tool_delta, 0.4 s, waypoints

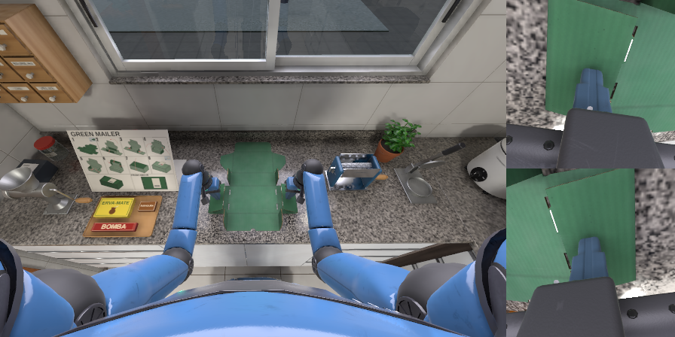R 161 811 406, -25 97 0, 97 25 1, 0. L -163 810 402, 25 97 0, 97 -25 1, 0. Base. Head -1 56. Camera 850, 0 82 57, 100 0 0

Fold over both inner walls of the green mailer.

R500556475473500500501 L498444475526500500500 B500500500
